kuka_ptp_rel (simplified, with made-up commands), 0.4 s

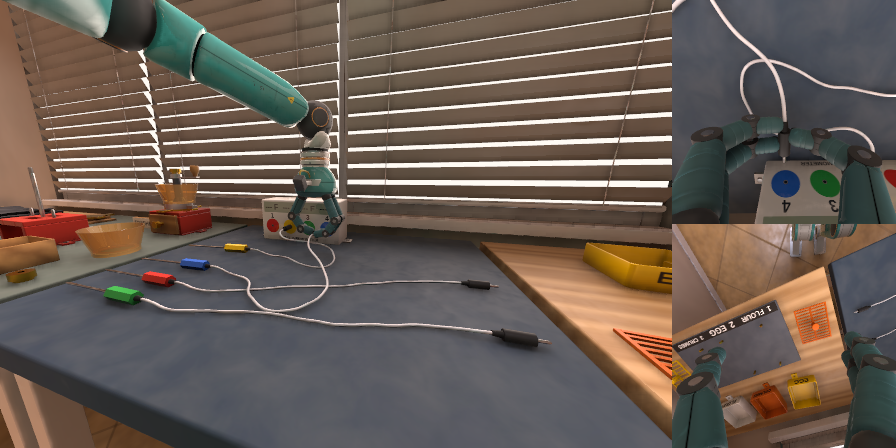R joints 140 81 -87 109 119 -97 -32, 444 -222 260, 0 0 -100, 0 100 0, 126, tips 0 -75 146, 12 74 147, -12 74 147. L joints 125 84 -113 95 -73 68 136, 524 372 42, -1 0 -100, -28 96 1, 5, tips 0 13 128, 12 -8 130, -12 -11 131. Torso joints 391. Base. Head 37 12. Camera 171 56 169, 79 58 -21, 60 -80 0

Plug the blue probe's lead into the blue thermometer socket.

R: PTP_REL {A1 0.02, A2 -0.03, A3 0.00, A4 0.01, A5 0.01, A6 0.00, A7 0.05}
L: PTP_REL {A1 -2.42, A2 -3.46, A3 0.95, A4 -7.95, A5 2.39, A6 0.09, A7 -2.96}
L: GRIP(0.0)
